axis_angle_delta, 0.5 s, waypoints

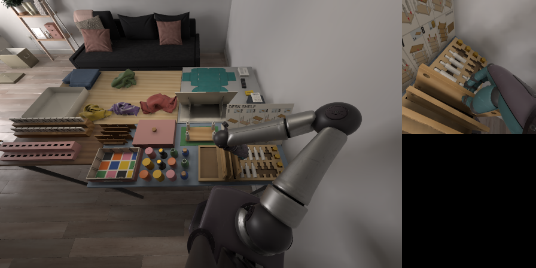R 376 110 165, 4 1 -100, 39 -92 0, 3, tips 16 37 124, 24 55 126, 7 56 125, -10 42 57, -21 38 54. Camera 7 181 868, 49 20 -84, 38 -92 0

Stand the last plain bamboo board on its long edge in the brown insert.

position: -0.2 -0.1 -0.8; rotation: 0.08 -0.68 -0.73 1.7; gripper: 0.0; thumb: 0.4 3.7 -2.1; index: -0.6 -2.1 -1.0; middle: -0.2 -2.0 -1.2; ring: 0.0 0.0 -0.1; little: 0.1 0.1 0.0
